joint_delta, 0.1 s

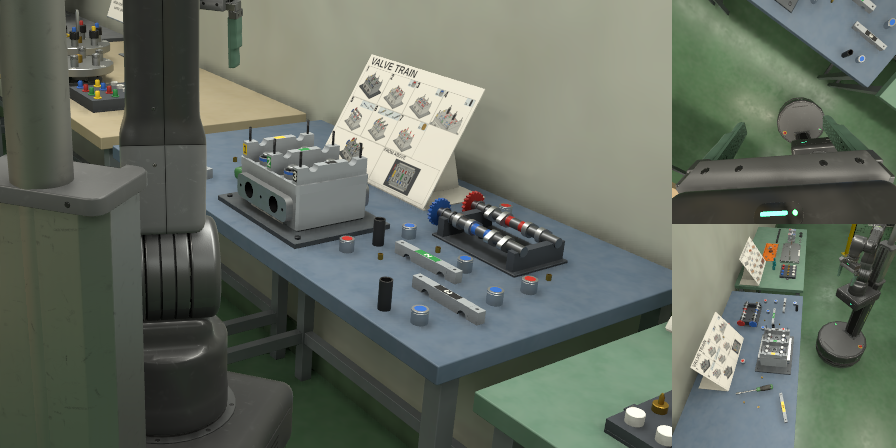R joints -29 8 81 -2 86 31, 439 129 434, 10 0 -100, -3 -100 -1, 110. Torso joints 545. Base. Camera -801 -417 695, 90 23 -36, 27 -96 5

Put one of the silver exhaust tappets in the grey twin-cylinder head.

R574511488495488431500
